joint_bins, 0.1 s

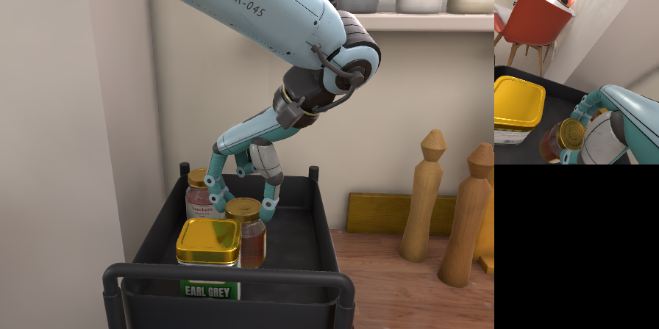R joints 89 30 23 63 33 83 -127, 366 -681 784, 1 -2 -100, 89 46 0, 50, tips 19 21 148, 29 90 149, 7 89 148, -12 51 67, -26 49 60. Camera -78 -390 1069, 77 -51 -38, -55 -83 0

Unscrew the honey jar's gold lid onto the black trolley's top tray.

125 135 125 121 118 141 111 79 128 128 128 128 128 128 128 128 128 128 128 128 128 128 128
